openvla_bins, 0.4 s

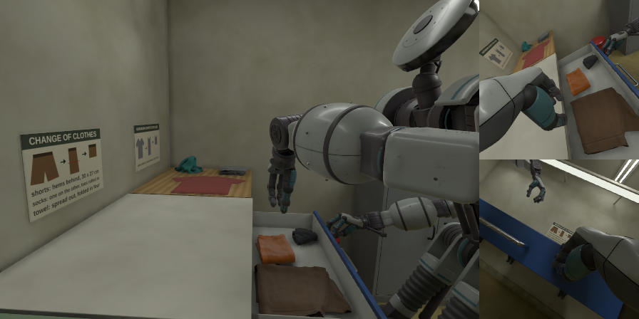R 420 352 1227, -78 61 -10, -57 -77 -28, 0, tips 19 58 149, 33 61 153, 6 64 153. L 124 131 801, -2 99 16, 15 16 -98, 35, tips 22 -30 153, 30 -85 155, 6 -85 155. Base. Camera 1291, 2 -99 -16

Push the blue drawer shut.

99 127 129 128 128 128 0 126 120 130 129 133 130 127 131 130 128 128 128 128 128 128 74 128 128 128 128 128 128 128 128 128 128 128 128
